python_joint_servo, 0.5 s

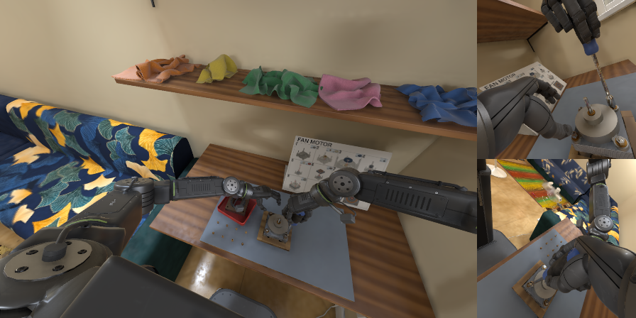R joints 91 41 -113 109 113 -47 -47, 400 -75 243, -9 -10 -99, -20 98 -8, 19, tips 13 23 104, 20 52 106, 5 57 105, -9 36 47, -18 35 43. L joints 45 39 -79 90 116 -18 -49, 477 7 152, -2 -52 -85, -52 73 -44, 49, tips 13 -8 104, 20 -70 106, 5 -70 105, -8 -34 55, -18 -33 50. Torso joints 839. Base. Camera 130 27 751, 66 23 -71, 33 -94 0
right.servo_j([1.594, 0.715, -1.968, 1.898, 1.968, -0.827, -0.814])
right.gripper.move(0.019)
right.move_thumb(0.013, 0.023, 0.104)
right.move_index(0.020, 0.052, 0.106)
right.move_middle(0.005, 0.057, 0.105)
right.move_ring(-0.009, 0.036, 0.047)
right.move_little(-0.018, 0.035, 0.043)
left.servo_j([0.787, 0.675, -1.378, 1.574, 2.024, -0.306, -0.861])
left.gripper.move(0.049)
left.move_thumb(0.013, -0.008, 0.104)
left.move_index(0.020, -0.070, 0.106)
left.move_middle(0.005, -0.070, 0.105)
left.move_ring(-0.008, -0.034, 0.055)
left.move_little(-0.018, -0.033, 0.050)
torso.move(0.839)
base.move(0.000, 0.000, 0.000)

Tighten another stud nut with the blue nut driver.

right.servo_j([1.488, 0.836, -1.919, 2.252, 0.788, -0.874, 1.090])
right.gripper.move(0.004)
right.move_thumb(0.013, 0.031, 0.102)
right.move_index(0.019, 0.050, 0.105)
right.move_middle(0.005, 0.049, 0.102)
right.move_ring(-0.008, 0.036, 0.047)
left.servo_j([0.782, 0.672, -1.370, 1.571, 2.018, -0.312, -0.859])
left.gripper.move(0.050)
left.move_thumb(0.013, -0.009, 0.105)
